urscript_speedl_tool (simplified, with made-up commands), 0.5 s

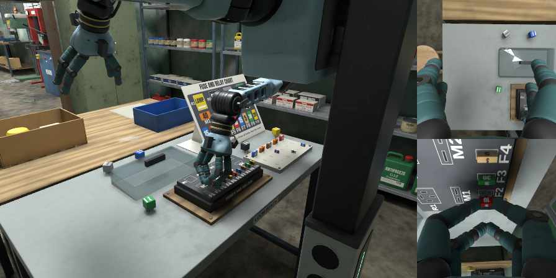R 3 402 663, -22 92 -31, 76 -4 -65, 11, tips 18 -13 129, 19 14 130, -19 4 127, -19 -5 127. L -285 124 664, -34 89 30, 67 0 74, 112, tips 19 66 131, 19 -66 131, -19 -66 131, -19 66 131. Base. Camera 491, 0 38 92, 100 0 0

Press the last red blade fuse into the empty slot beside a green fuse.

right: speedl(in_tool([0.002, 0.000, 0.012, 0.00, 0.00, 0.00]), a=5)
right: rq_move(255)
right: set_thumb([0.000, 0.000, 0.000])
right: set_index([0.000, 0.000, 0.000])
right: set_middle([0.000, 0.000, 0.000])
right: set_ring([0.000, 0.000, 0.000])
left: speedl(in_tool([0.000, 0.000, 0.000, 0.00, 0.00, 0.00]), a=5)
left: rq_move(0)
left: set_thumb([0.000, 0.000, 0.000])
left: set_index([0.000, 0.000, 0.000])
left: set_middle([0.000, 0.000, 0.000])
left: set_ring([0.000, 0.000, 0.000])
set_base([0.000, 0.000, 0.000])
